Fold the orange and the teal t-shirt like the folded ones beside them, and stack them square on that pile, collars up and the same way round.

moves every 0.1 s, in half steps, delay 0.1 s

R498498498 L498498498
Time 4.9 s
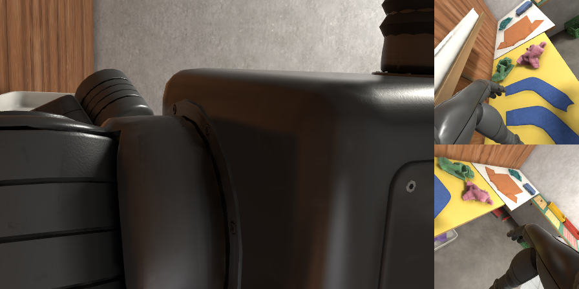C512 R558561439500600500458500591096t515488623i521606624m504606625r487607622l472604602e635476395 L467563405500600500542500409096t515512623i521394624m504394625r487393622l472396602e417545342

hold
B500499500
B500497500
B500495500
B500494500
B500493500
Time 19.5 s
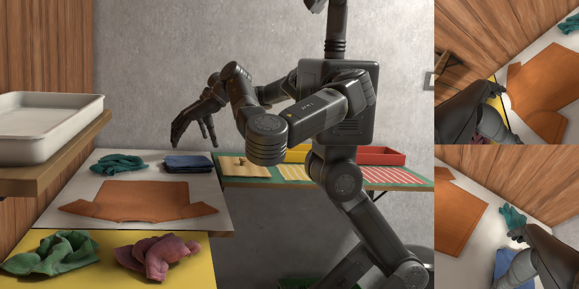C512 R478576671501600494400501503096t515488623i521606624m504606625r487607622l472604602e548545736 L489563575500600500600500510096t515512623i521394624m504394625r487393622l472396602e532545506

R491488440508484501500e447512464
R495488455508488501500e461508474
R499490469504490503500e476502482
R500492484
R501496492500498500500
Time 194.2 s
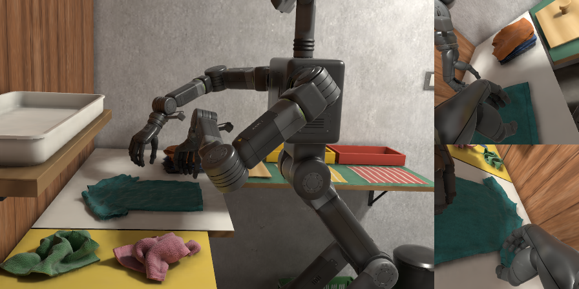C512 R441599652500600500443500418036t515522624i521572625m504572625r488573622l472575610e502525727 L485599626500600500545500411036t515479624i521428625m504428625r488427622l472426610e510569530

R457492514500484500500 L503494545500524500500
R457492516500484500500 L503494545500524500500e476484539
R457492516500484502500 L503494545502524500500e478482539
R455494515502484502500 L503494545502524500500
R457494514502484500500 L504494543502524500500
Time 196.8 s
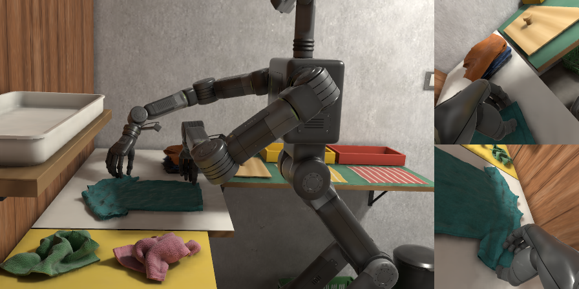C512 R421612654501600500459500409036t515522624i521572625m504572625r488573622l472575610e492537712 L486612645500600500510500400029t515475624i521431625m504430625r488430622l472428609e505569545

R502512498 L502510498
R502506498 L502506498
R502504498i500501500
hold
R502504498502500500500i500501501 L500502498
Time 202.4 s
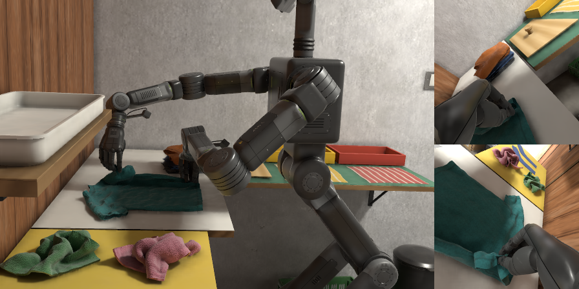C512 R422598623500599516505516401000t517539625i522552626m502548624r488547622l473549609e479530684 L487608634498599516510516402000t512451622i521455624m504447626r488453621l472452609e512571530

R505506456508486501500 L504500486508500499500
R504508458508486501500 L502500488508500499500
R506514460508486501500 L502500488508500501500
R506520462510486502500 L504504488510500502500
R505526464510488502500 L504506486510500502500
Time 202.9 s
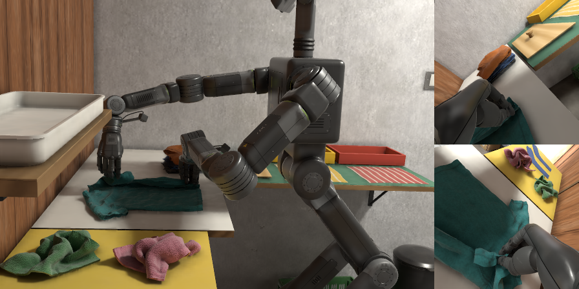C512 R423601612496597523517523404000t517539625i522552626m502548624r488547622l473549609e478532669 L487609631498597523509523403000t512450622i521455624m504447626r488453621l472452609e516572525

R505528464508488503500 L502506488508500501500
R505532466508488503500 L502506488508500501500
R504532472508490503500 L501508492508498499500
R502520484 L503504494
R503508494 L502500498502500500500
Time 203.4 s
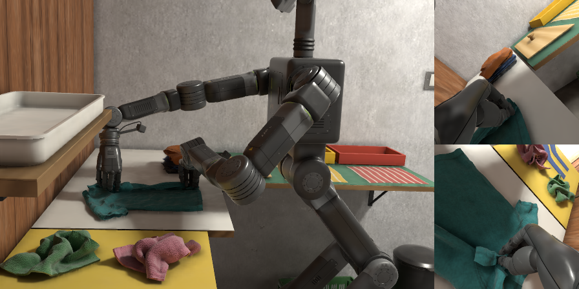C512 R424609604492595529526531408000t517539625i522552626m502548624r488547622l473549609e480536652 L487611628497595530510531405000t512450622i521455624m504447626r488453621l472452609e520573520

hold
L502500502
R502496502
hold
hold
hold
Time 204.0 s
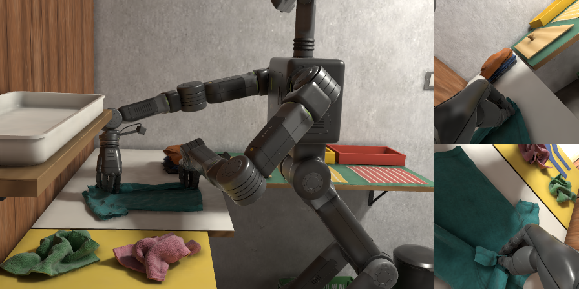C512 R424610604492595530526531408000t517539625i522552626m502548624r488547622l473549609e481537650 L487611628497595531510531405000t512450622i521455624m504447626r488453621l472452609e521573520

R502498502500498500500
hold
hold
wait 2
R502496498498504500500t503537481 L502498500498500500500
R503496494494506499500t502528487i497485493m502498498r499505501l499505501 L505496497494500499500t505482490i498508496m501507496r499495501l499495501
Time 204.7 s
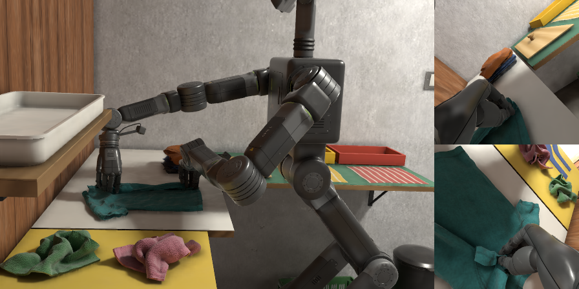C512 R423610604491595530526531409000t517539625i522552626m502548624r488547622l473549609e481537650 L487611628497595531510531405000t512450622i521455624m504447626r488453621l472452609e521573520

R505496495492506499500t499505496i498502499m501510500r500510501l498514501 L505496495494500501500t503505499i500492501m500492500r499486501l498488501
R505498493492506499500t499486499i499515499m500519501r499519501l499520501 L505498493494500501500t503522502i501480502m500483501r500483500l499482501
R505498491492508499500t499482500i501517499m501516500r500519499 L503498492494500499500i501477502m500489499r500482501l501482500
R505498491492508499500t499481501i501517499m501516501r500514499l501508499 L503496490494500499500t504523504m500491499r501489499l502489499
R503498490494508499500t500492501i500507500m501507501l501506499 L504498488494500499500t501511501l502494499
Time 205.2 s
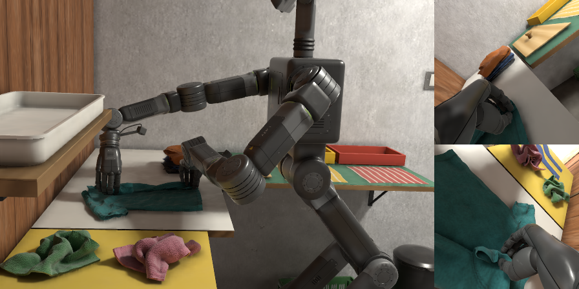C512 R424610601494597524521525406018t515531624i521564625m503564625r487564623l471567610e481538652 L488611626497596526510527404013t514465624i521440625m504434627r487436622l471434610e520572519

R506498489494508499500i500501500 L504498488494500499500
R506496485492508499500t500501500 L504498486494500499500r500499500
R506498485492508499500m500499500 L504498484492500501500l500499500
R507498483492508499500 L505500483492500501500
R507498481492510499500e496498501 L505498483494500499500
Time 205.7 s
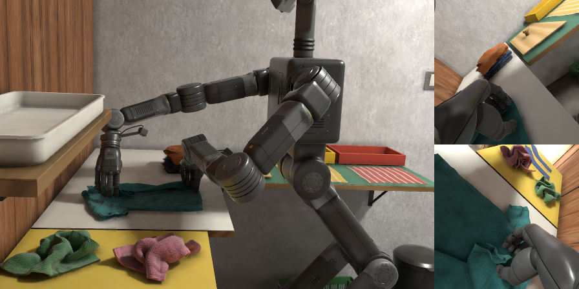C512 R425610598497598519515519403033t515523624i521571625m504571626r487571622l472573609e480539655 L489611623498598521510521403030t515476624i521431626m504431626r488430621l473428609e520571518

R507498479492510499500 L505498481494500499500
R507498479494510501500 L505498479494500499500
R507498481492510501500 L503498480494500499500
R506496487492512501500 L503498482494500499500
R507490491492512501500 L502492486494498501500
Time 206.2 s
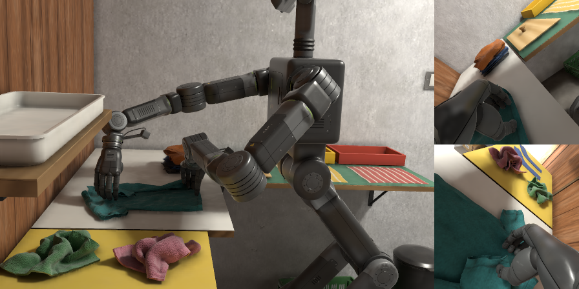C512 R427610592499599513506513401032t515523624i521571625m504570626r487571622l472573609e480539657 L490611617499599516510516402030t515476624i521431626m504431626r488430621l473428609e520569514

R509482495492514501500 L502482486494494501500
R511468496490514500500 L502468488492488499500
R510454498490516500500 L500456488492484499500
R512444500490518500500 L500446490494480499500
R512444502490516500500 L499446492494480499500
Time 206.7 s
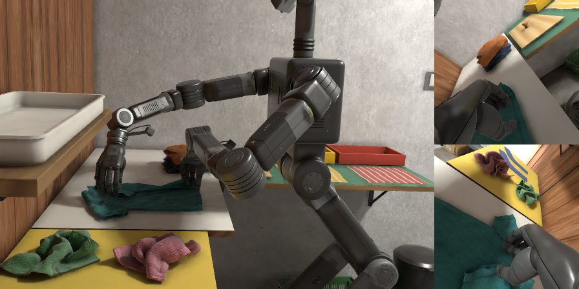C512 R429604590500600505494505400032t515523624i521571625m504570626r487571622l472573609e479536666 L490605613498600510518510402030t515476624i521431626m504431626r488430621l473428609e520566512

R510462502492510501500 L499464496496486499500
R506484501
R502496500 L502496500
L502498500
hold
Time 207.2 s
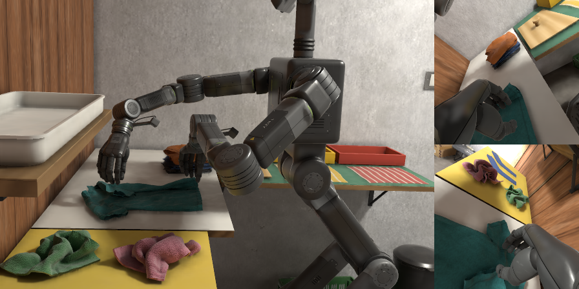C512 R430597590500600500486500401032t515523624i521571625m504570626r487571622l472573609e478532673 L489598612498600507527507404030t515476624i521431626m504431626r488430621l473428609e518564512

hold
hold
R502498502 L504498503
hold
R502498502
L502498502
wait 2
L500498526498502500500
L498498552496506499500
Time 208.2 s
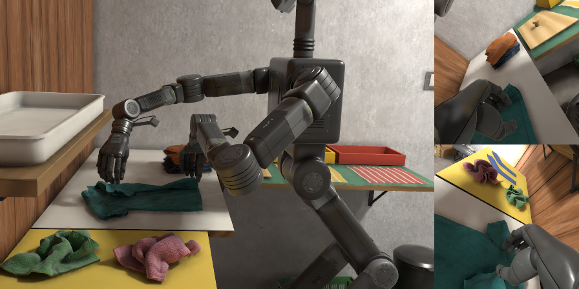C512 R430597590500600500486500401032t515523624i521571625m504570626r487571622l472573609e478532673 L489598612498600507527507404030t515476624i521431626m504431626r488430621l473428609e518565512

L498500566496508499500
L498500566496506499500e462500561
L498498564498506500500
L499498562498506500500
L498500564498506500500
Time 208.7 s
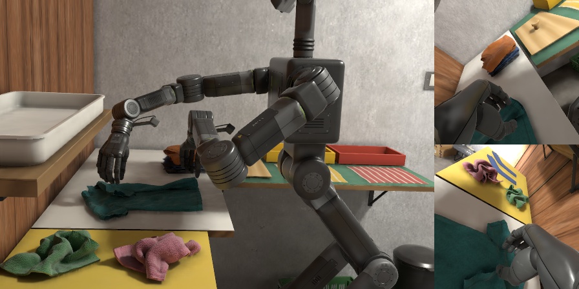C512 R430597590500600500486500401032t515523624i521571625m504570626r487571622l472573609e478532673 L488598627499600504522504403030t515476624i521431626m504431626r488430621l473428609e509565526

L496500564496506501500
L496498564496506501500
L498498564498506500500
L498498564498506500500
L499500559498506500500
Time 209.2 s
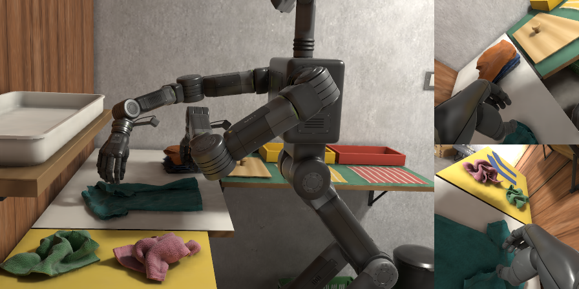C512 R430597590500600500486500401032t515523624i521571625m504570626r487571622l472573609e478532673 L487598643500600501517501401030t515476624i521431626m504431626r488430621l473428609e503565543

L500498538
hold
hold
hold
hold
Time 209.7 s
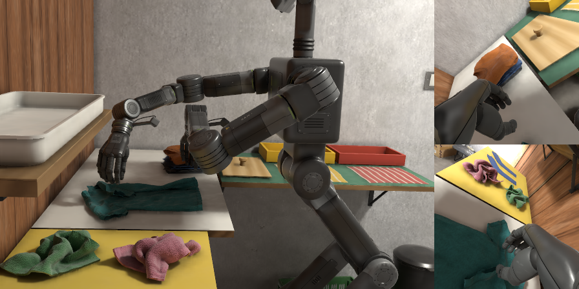C512 R430597590500600500486500401032t515523624i521571625m504570626r487571622l472573609e478532673 L486599652500600500514500401030t515476624i521431626m504431626r488430621l473428609e501564552

hold
L501498496
hold
hold
hold
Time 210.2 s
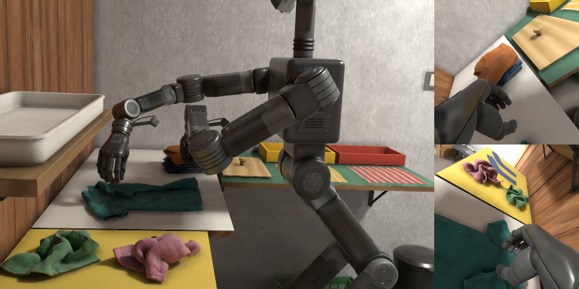C512 R430597590500600500486500401032t515523624i521571625m504570626r487571622l472573609e478532673 L486599651500600500514500401030t515476624i521431626m504431626r488430621l473428609e501564551

L501500482494502501500t500502500i500498500m500498500r500498500l500498500
L499504464488504500500t500507500i500492500m500492500r500493500l500493500
L501508456488506498500t500513500i500487500m500487500r500488500l500488500
L502510460488504498500r500489500
L501512466492502499500l500494500
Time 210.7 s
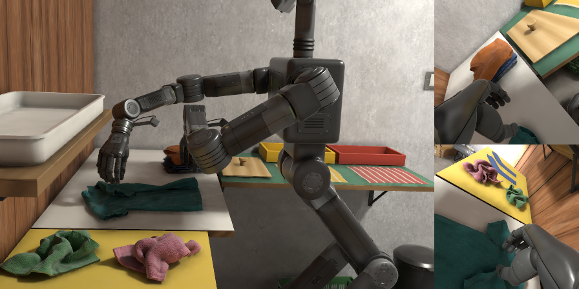C512 R430597590500600500486500401032t515523624i521571625m504570626r487571622l472573609e478532673 L486600644501600493511493401048t515485625i521421626m504421626r487421622l473419609e500563548

L502512472494502499500
L502516476
L503522482
L502526486
L502528488
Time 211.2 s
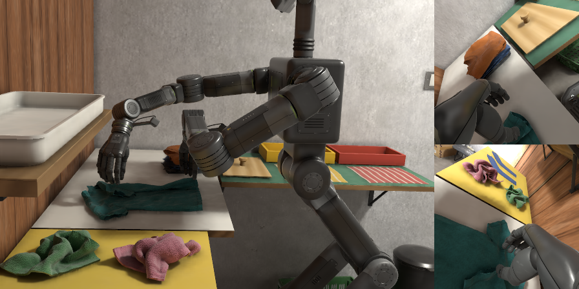C512 R430597590500600500486500401032t515523624i521571625m504570626r487571622l472573609e478532673 L486605638501599490510490401056t515489624i521418626m504417626r487417621l473415609e502563544

L502524488
L504518486
L505508479
L505500470
L504496462
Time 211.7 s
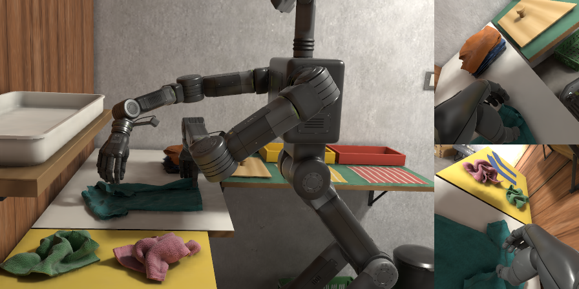C512 R430597590500600500486500401032t515523624i521571625m504570626r487571622l472573609e478532673 L487610634501599490510490401056t515489624i521418626m504417626r487417621l473415609e504566540

L507496456
L507494456
L509492457
L508492459
L508494459
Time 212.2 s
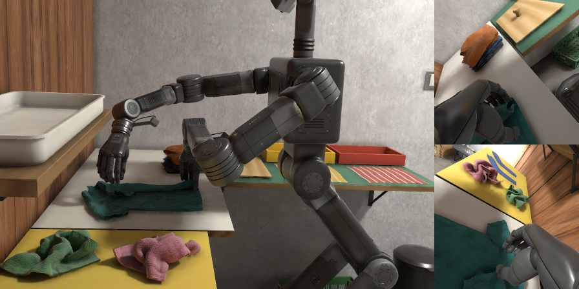C512 R430597590500600500486500401032t515523624i521571625m504570626r487571622l472573609e478532673 L488609623501599490510490401056t515489624i521418626m504417626r487417621l473415609e507565530

L506496460
L506498460
L506502462
L507504465
L507502467e511490469
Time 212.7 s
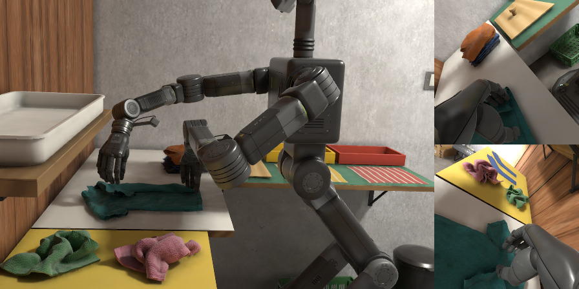C512 R430597590500600500486500401032t515523624i521571625m504570626r487571622l472573609e478532673 L489609613501599490510490401056t515489624i521418626m504417626r487417621l473415609e511564521

Re498492498 L505500470
L502494472502498500500
L502486476504496501500
L501476478506490501500
L499466480508486501500
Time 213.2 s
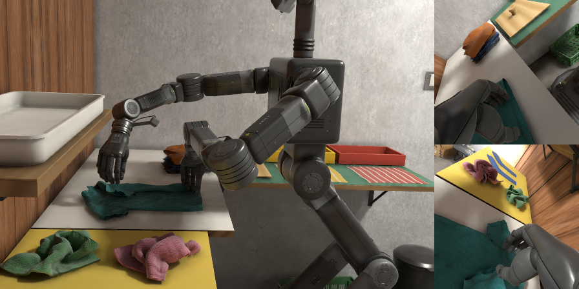C512 R430597590500600500486500401032t515523624i521571625m504570626r487571622l472573609e478531673 L490607605501600492512492401056t515489624i521418626m504417626r487417621l473415609e515562513

L497456479512484502500
L496454483512484502500
L498468490508490501500
hold
R502498502
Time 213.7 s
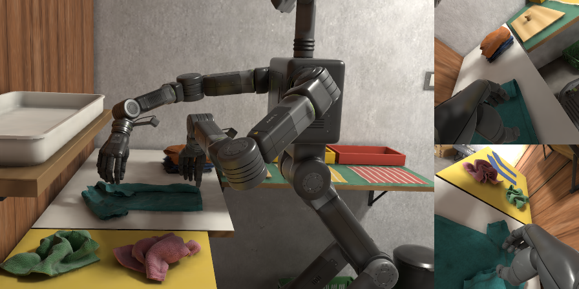C512 R430597590500600500486500401032t515523624i521571625m504570626r487571622l472573609e478531673 L489599601500600500524500403056t515489624i521418626m504417626r487417621l473415609e520559506

hold
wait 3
L501498504
hold
hold
hold
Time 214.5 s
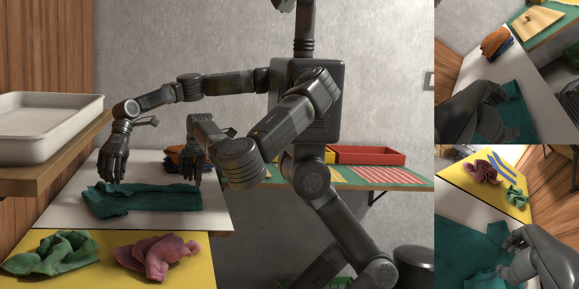C512 R430597590500600500486500401032t515523624i521571625m504570626r487571622l472573609e478531673 L489599602500600500523500403056t515489624i521418626m504417626r487417621l473415609e520559506

R503494519m500499500r500499500l500499500 L503494468500496500500t500495500i500502500m500503500r500503500l500502500
R503488535t500505499i500498499m500498499 L504488436500492500500t500493500i500508500m500506500r500508500l500508500
R506486541t500501500i500499500m500499500 L502486421500490500500i500506500r500505500l500510500
R510486540t500503500i500498500m500499500 L497486425500490500500t500495500i500506500m500506500r500505500l500504500
R514488539500498500500t501506499i500497500m500498500 L493488428500490500500t500496500i500504500m500505500r500504500l500503500
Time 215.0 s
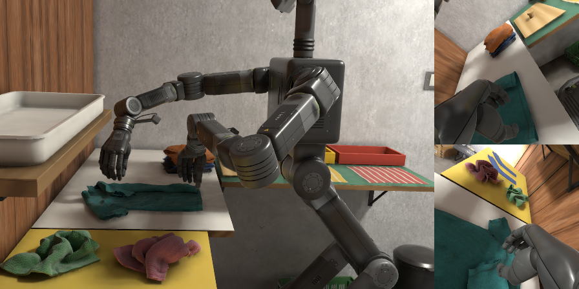C512 R431595596500600500486500401029t515526624i521570625m504569625r487570622l472572609e478530679 L490597590500600500528500404044t515483625i521424626m504423626r487423622l473424609e526555498

R517490535t500499500i500500501m500501500 L490488434500490500500t500501500i500502500m500501500r500504500
R520492529500496500500i500501500m500501500 L487490439500490500500t501494499i500505499m500502499
R522492526 L484490447500490500500t500498500i500501500m500501500
R526494518 L481494453498490500500t500496499i500503499m500502499
R528496514500498498500 L478496458498490500500t500501500i500499500m500501500
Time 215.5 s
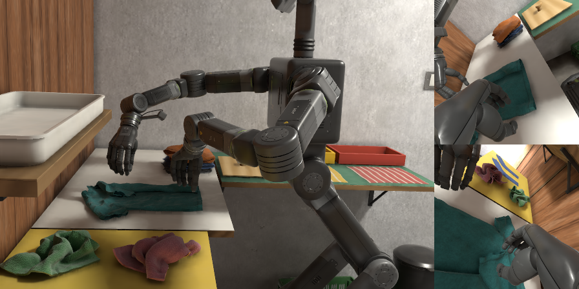C512 R435593604500600500488500401029t515525624i521569625m504569625r487570622l472572609e480529688 L486595573500600501537501407035t515478624i521429625m504427625r488427622l472425609e537548488

R537498508500496498500e505488519 L475496466500490500500i500499500
R547498507500494500500 L468496469500488500500
R562496505500492500500 L460498472500488500500
R574498505500492500500 L454498473500488502500
R584498505500492500500 L447498476500486502500
